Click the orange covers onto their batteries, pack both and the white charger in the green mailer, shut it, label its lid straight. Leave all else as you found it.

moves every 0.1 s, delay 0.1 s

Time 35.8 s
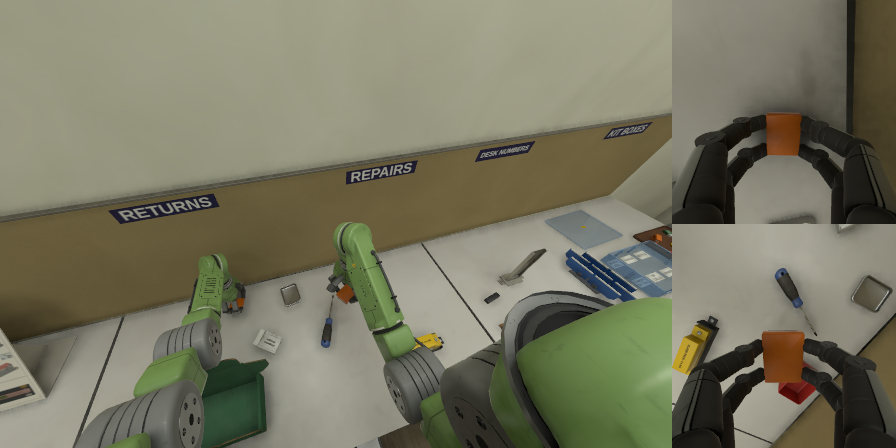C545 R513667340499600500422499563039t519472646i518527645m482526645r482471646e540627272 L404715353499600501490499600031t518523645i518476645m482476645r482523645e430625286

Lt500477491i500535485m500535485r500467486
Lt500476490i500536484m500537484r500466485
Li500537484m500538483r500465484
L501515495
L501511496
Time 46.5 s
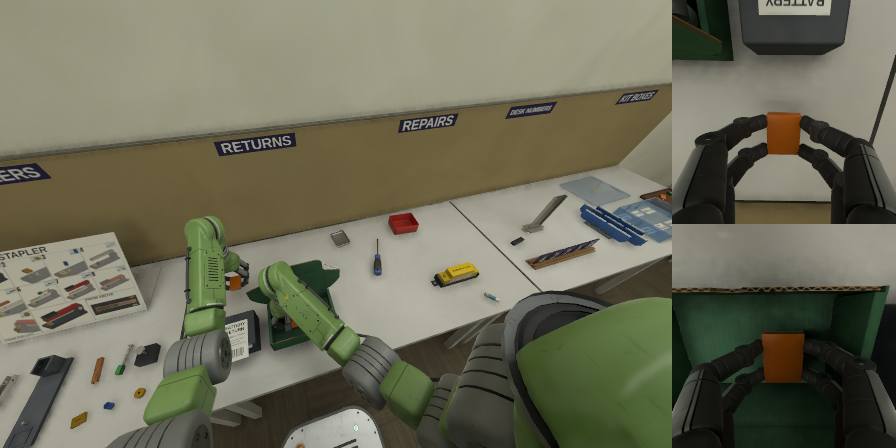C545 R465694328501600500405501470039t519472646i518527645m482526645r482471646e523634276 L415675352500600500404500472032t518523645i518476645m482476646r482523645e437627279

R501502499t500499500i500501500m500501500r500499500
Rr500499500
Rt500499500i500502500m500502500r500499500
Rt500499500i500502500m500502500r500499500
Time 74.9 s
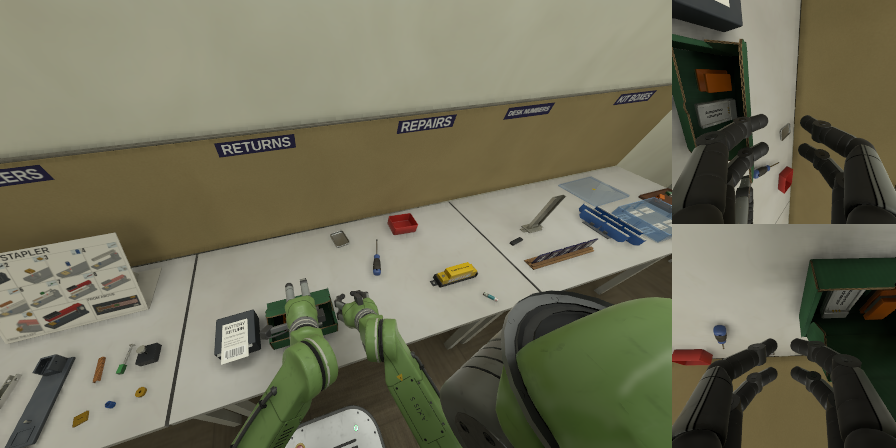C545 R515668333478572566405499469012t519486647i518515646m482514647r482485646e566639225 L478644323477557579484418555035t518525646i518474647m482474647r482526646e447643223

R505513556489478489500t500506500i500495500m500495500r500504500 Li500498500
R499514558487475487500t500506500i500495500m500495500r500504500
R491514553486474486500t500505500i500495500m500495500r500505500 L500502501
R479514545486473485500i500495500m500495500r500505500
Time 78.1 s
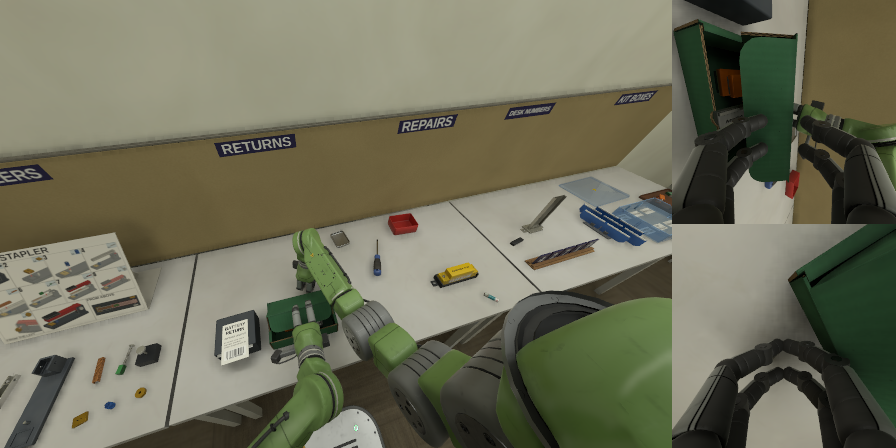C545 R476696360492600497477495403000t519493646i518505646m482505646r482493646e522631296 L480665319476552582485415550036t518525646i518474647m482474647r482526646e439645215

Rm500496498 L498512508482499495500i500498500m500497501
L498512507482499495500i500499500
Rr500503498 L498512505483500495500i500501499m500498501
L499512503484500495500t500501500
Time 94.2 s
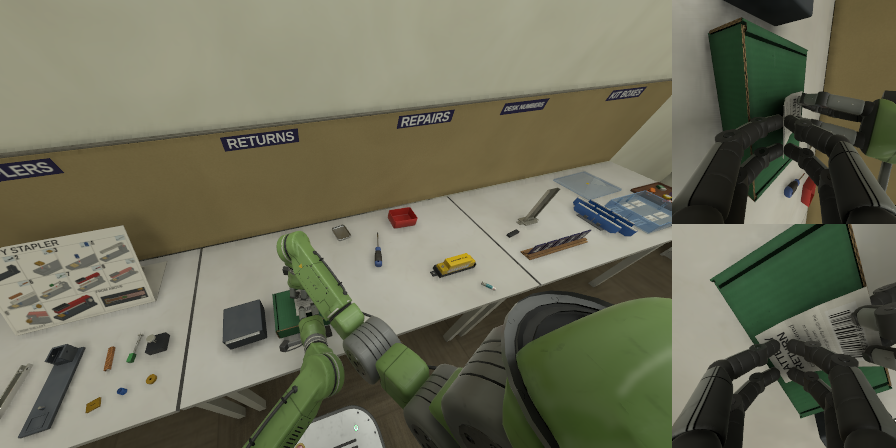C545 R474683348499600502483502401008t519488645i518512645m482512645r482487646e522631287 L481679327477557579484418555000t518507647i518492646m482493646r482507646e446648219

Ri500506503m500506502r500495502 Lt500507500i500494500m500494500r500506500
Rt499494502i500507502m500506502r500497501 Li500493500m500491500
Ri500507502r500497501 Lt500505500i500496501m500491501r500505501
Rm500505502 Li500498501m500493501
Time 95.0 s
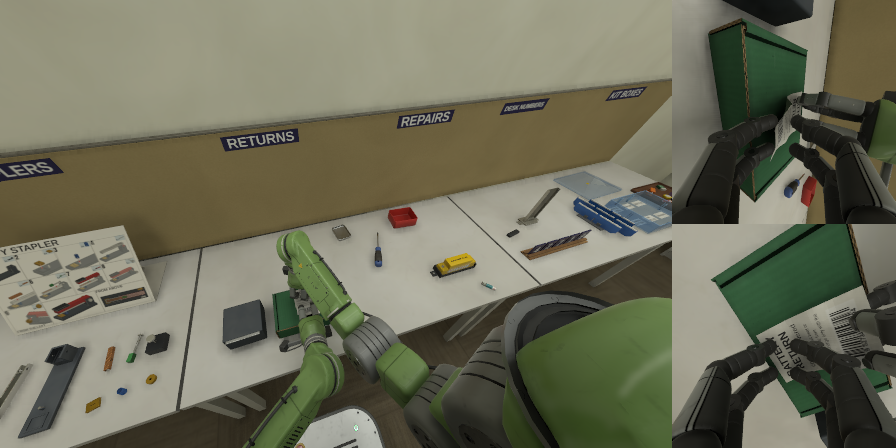C545 R474683348499600502483502401014t518485646i518515646m482515646r482485647e522631287 L481679326476557579484418555014t518515647i518485647m482481647r482514647e446648219

Rm500505502 L502500496m500501499
Ri500506503 L502499496m500502499
Rm500505502 L502499496
Rr500498500 L502499496m500502499
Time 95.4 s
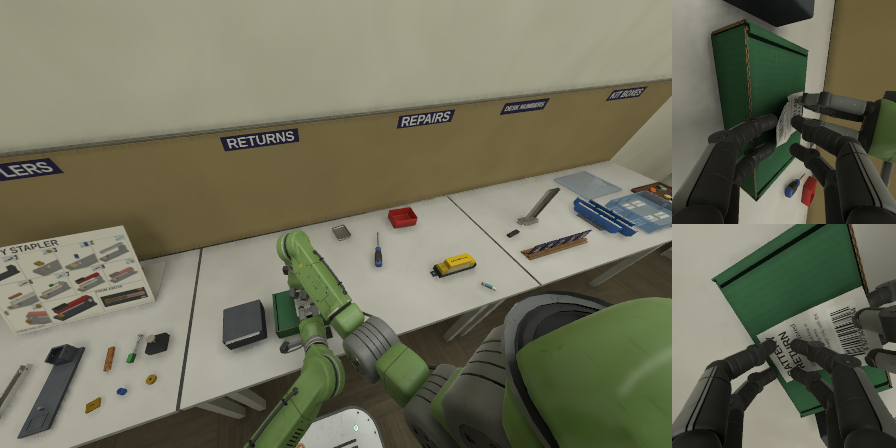C545 R474683348499600502483502401015t518484647i518515646m482515646r482485647e522631287 L481679326476557579484418555014t518515647i518485647m482481647r482515647e445648219

Rt500497502r500499500 L501499496m500502499
L501498497m500502500
Rt501497502r500501500 L501499498
Rt501498501 L501500498
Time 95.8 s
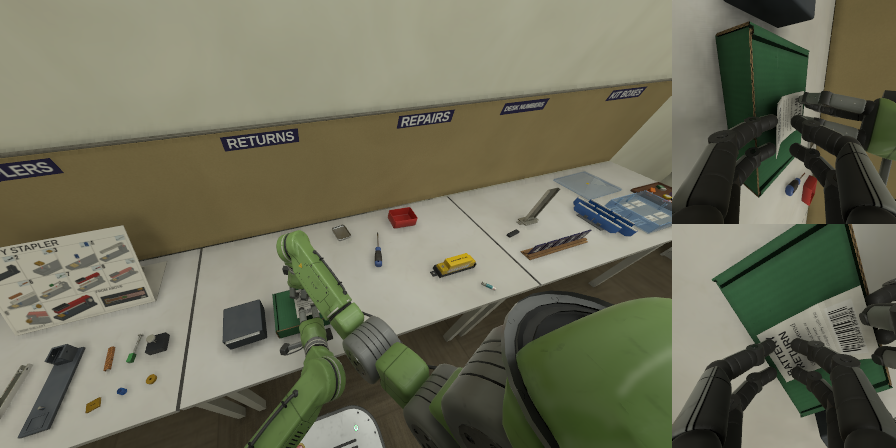C545 R474683348499600503483502401016t518484647i518516647m482516647r482483647e522631287 L482679325476557579484418555014t518515647i518485647m482484646r482515647e445648219

Rm500503501r500502500 L501500497
Ri500504501m500502501 L501500496
L501499495
L502499493
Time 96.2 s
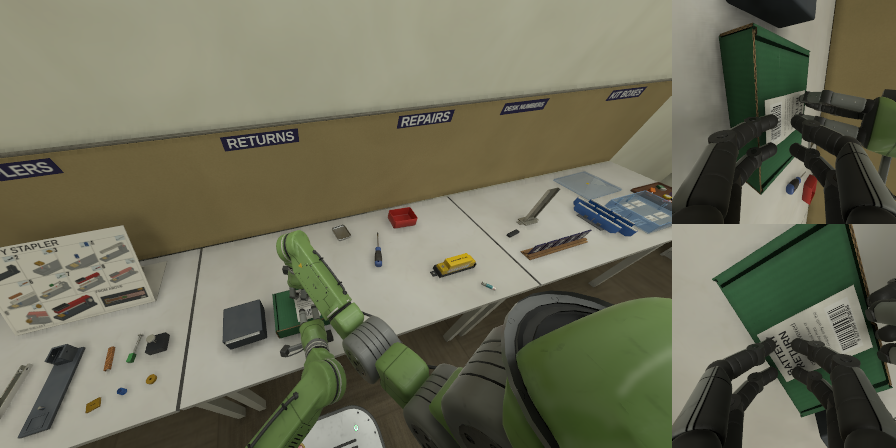C545 R474683348499600503483502401016t519484647i518516647m482517647r482485647e522631287 L482679324477557579484418555014t518515647i518485647m482485646r482515647e444648218

Rt500499501m500501501 L503499491
Rt500499500i500503501m500501500 L504498485
L501497480
Rm500500499 L488494479
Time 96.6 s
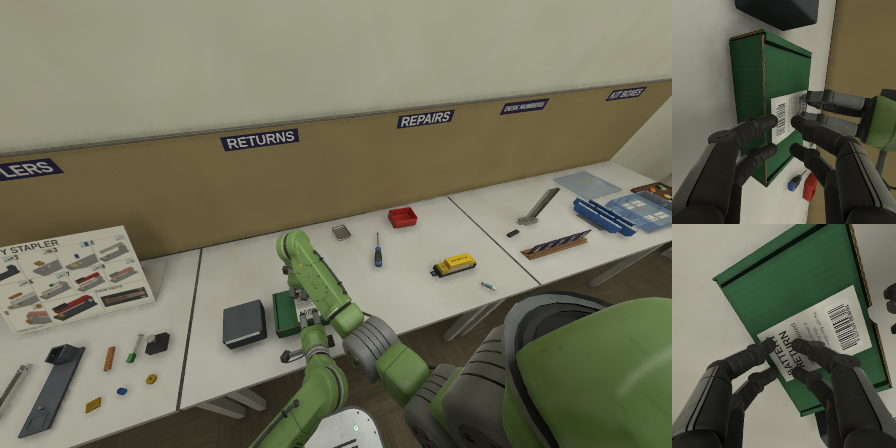C545 R474683348499600503483502401017t519484647i518516647m482517647r482485647e522631287 L483678319477557579484418555014t518515647i518485647m482485646r482515647e442647217

R502505498i500502501m500499500 L473491482t500503500i500497500m500498500r500503500
R502499498t501500500i500502500 L461489487502500501500t500506500i500494500m500495500r500506500
R503493495t500501500 L456488492505500502500
R506491482i500501500m500499500 L455487495507500502500
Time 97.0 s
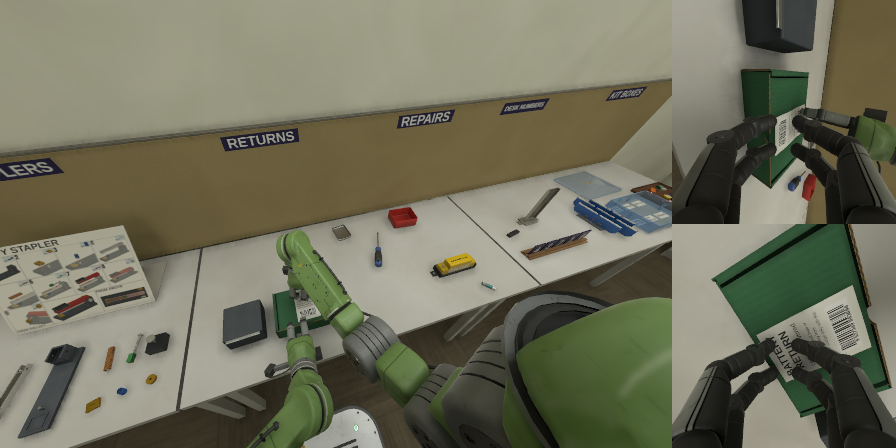C545 R474683348500600502483502401017t519483647i518517647m482516647r482485647e522630287 L473675312477556579484417554019t518517647i518483647m482483646r482517647e433644208

R509493469i500498500 L458487495507500502500
R509500474 L467490495506500502500
R505506487 L478493497504500502500
R502510497 L488497500503499501500
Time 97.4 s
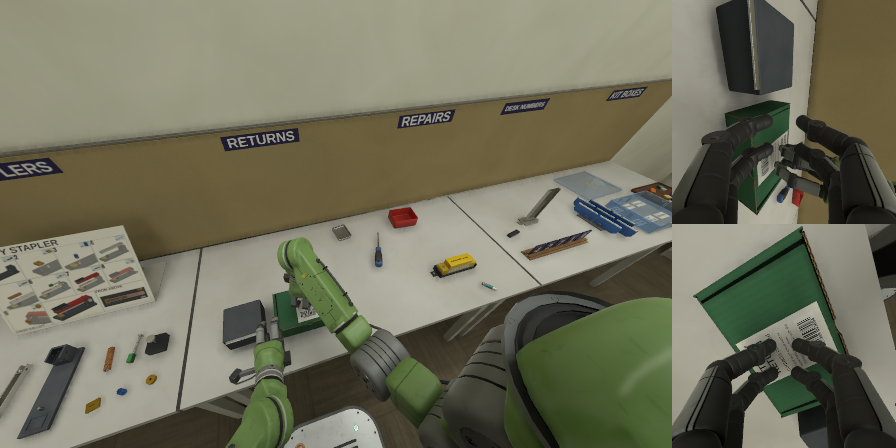C545 R477681339499600502483502401016t519485647i518516647m482516647r482485647e527633280 L456669310476549584486413547025t518521647i518479647m482480646r482521647e431638191

R500510500 L496499501501499500500
hold
Ri500499500r500499500
R501497499
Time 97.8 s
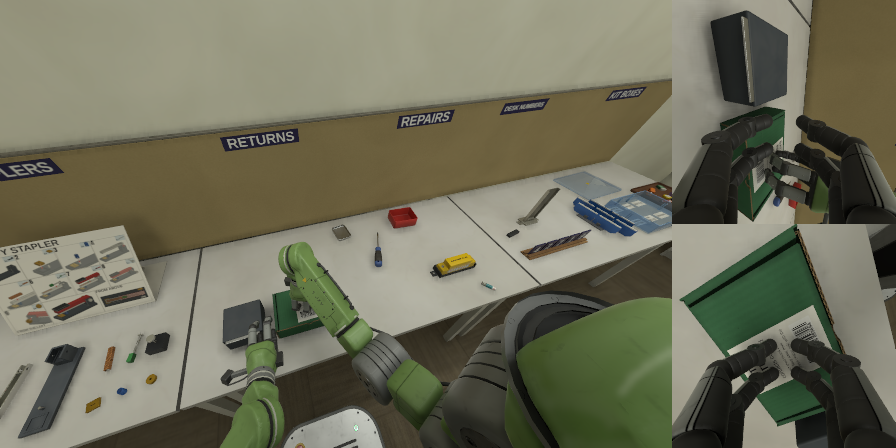C545 R477683338499600502483502401015t519485647i518516647m482515647r482486647e527634279 L452669310475547585486412545025t518521647i518479647m482480646r482521647e432637189

R502492497
R505490486
R508495475
R507501478
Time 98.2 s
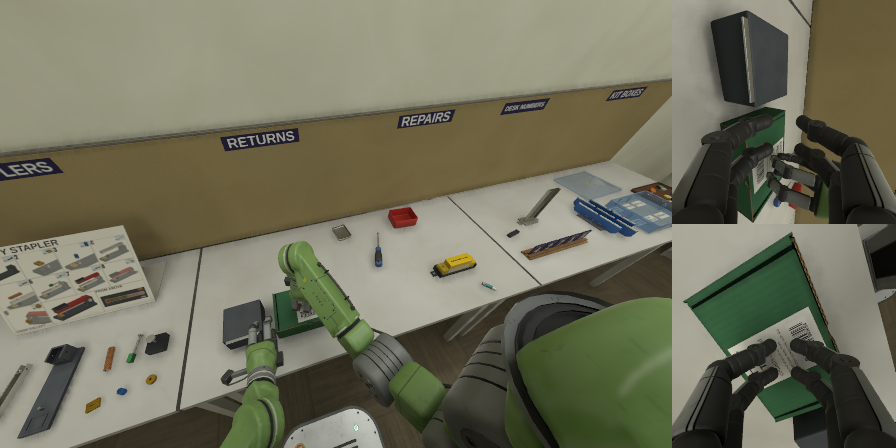C545 R478681335499600502483502401014t519485647i518515647m482515647r482485647e529633277 L452669310475547585486412545025t518521647i518479647m482480646r482521647e433637188

R504506488
R502509496
R500509500
hold
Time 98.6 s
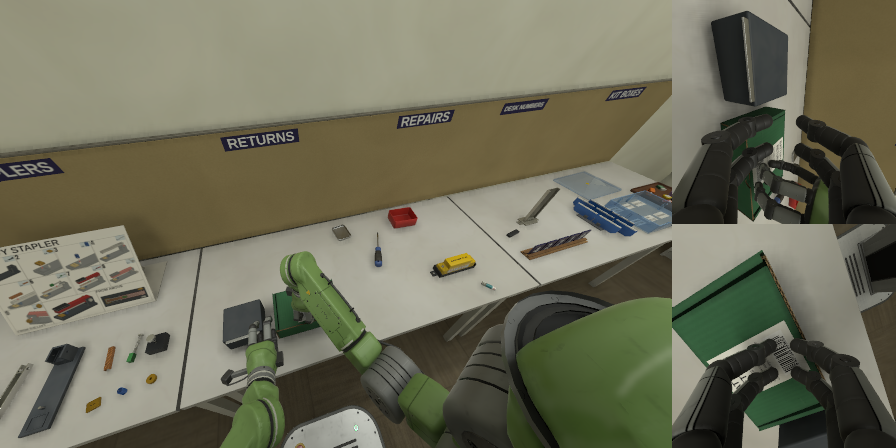C545 R480683330499600502483502401014t519485647i518515647m482515647r482485647e531635273 L452668310475547585486412545025t518521647i518479647m482480646r482521647e432637189

R501503500
hold
hold
Ri500501500
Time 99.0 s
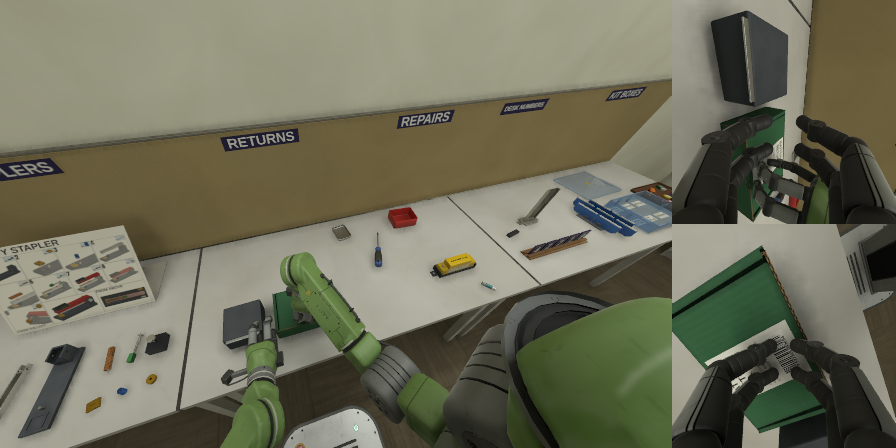C545 R480684330499600502483502401013t519485647i518515647m482515647r482485646e531636273 L452669310475547585486412545025t518521647i518479647m482480646r482521647e432637189

hold
hold
Rm500499500
L500500501
Rr500499501
hold
Rr500498501
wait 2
R503492500t499498500
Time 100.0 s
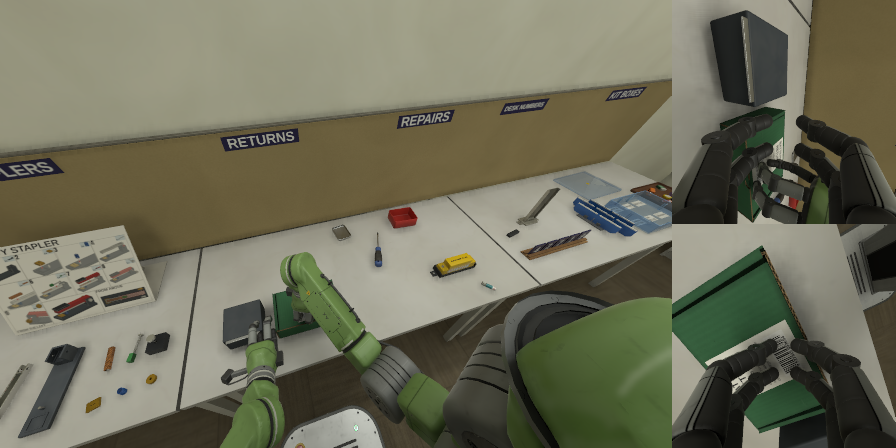C545 R480684330499600502483502401014t519486647i518515647m482515647r482486646e531636273 L452669310475547585486412545025t518521647i518479647m482480646r482521647e433637189

R507481501t499496500i500502500m500502500r500495501
R521478506t500492500i500508500m500508500r500492500
R537483510t500489500i500512500m500513500r500488500
R548488513r500491499
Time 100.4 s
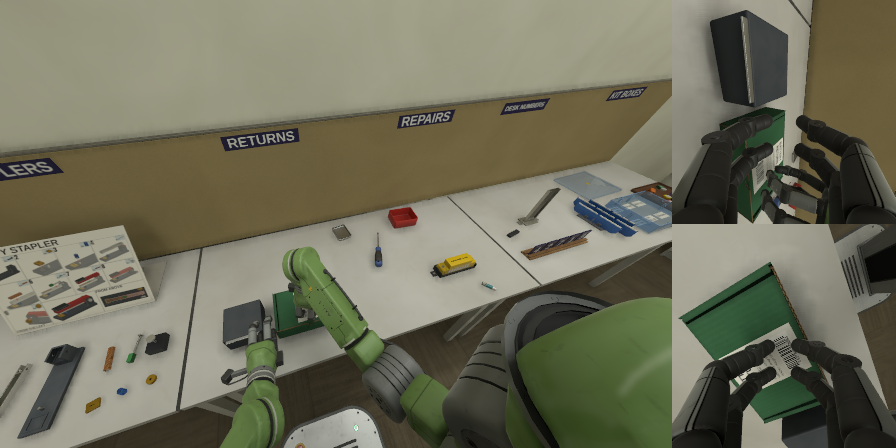C545 R484678331499600502483502401020t518481647i518517647m482517647r482481647e533634272 L452669310475547585486412545025t518521647i518479647m482480646r482521647e433637188

R551491514t500495500
R550493514
R546494512
R536495510
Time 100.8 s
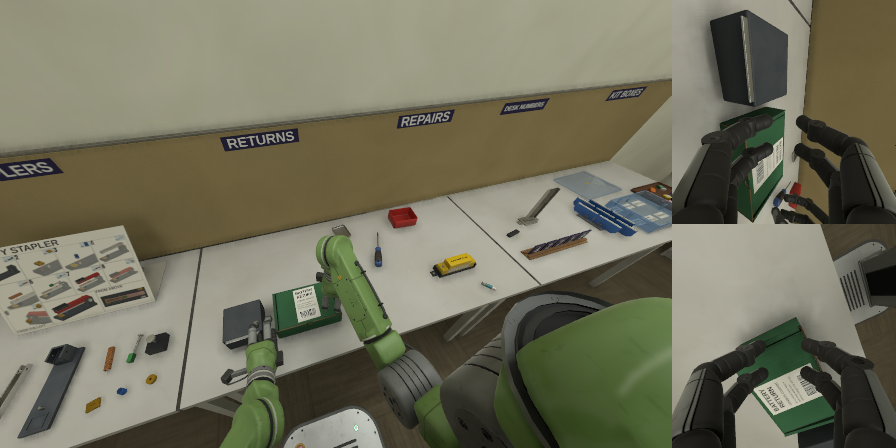C545 R504674337498600502483502401039t518473647i518527647m482527647r482473646e539632270 L452669310475547585486412545025t518521647i518479647m482480646r482521647e432637189

R525497507
R513498503
hold
hold
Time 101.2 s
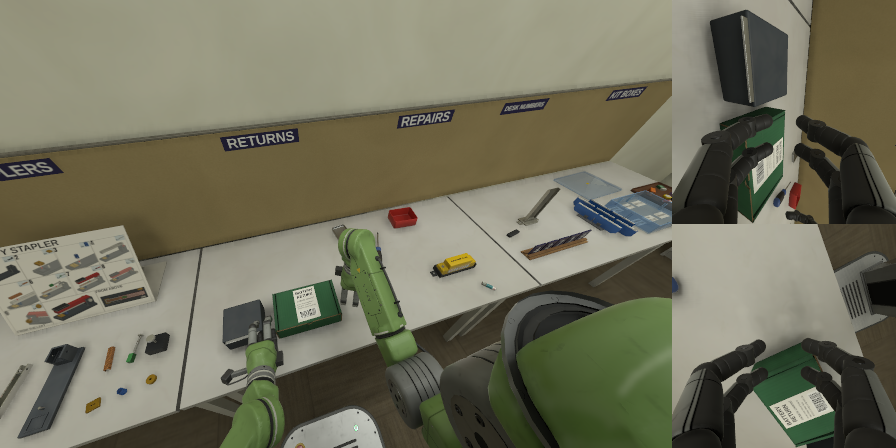C545 R516672340499600502483502401039t518472647i518528647m482528647r482472646e542630270 L452669310475547585486412545025t518521647i518479647m482480646r482521647e433637189

R500500500
hold
hold
hold
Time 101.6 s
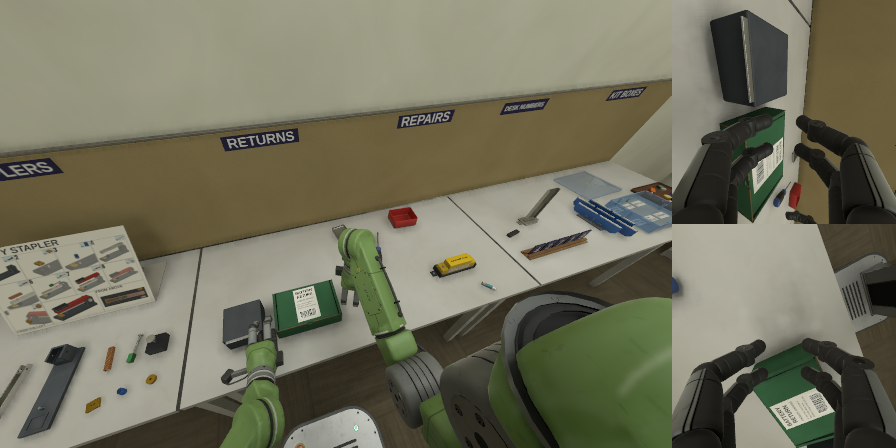C545 R516672340499600502483502401039t518472647i518528647m482528647r482472646e542630270 L452669310475547585486412545025t518521647i518479647m482480646r482521647e433637189

hold
hold
hold
hold
